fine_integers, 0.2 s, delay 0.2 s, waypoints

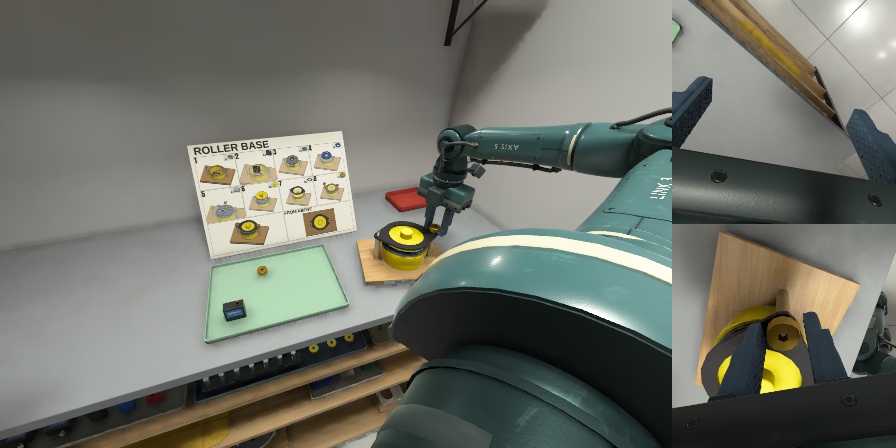R 267 -627 113, -1 0 -100, -98 19 1, 32. L 442 98 324, 0 0 -100, 0 100 0, 110. Base. Head -48 35. Camera 88 -65 495, 55 -61 -57, -74 -67 0
26703,-62725,11271,19988,-24208,-128,3170,44247,9828,32374,3,31412,1,11000,0,0,0,-8354,6091

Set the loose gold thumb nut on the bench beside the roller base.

26703,-62725,11471,8179,-30293,-128,0,44276,9831,32370,-1,31416,-1,11000,-13,-3,-1,-8315,6097
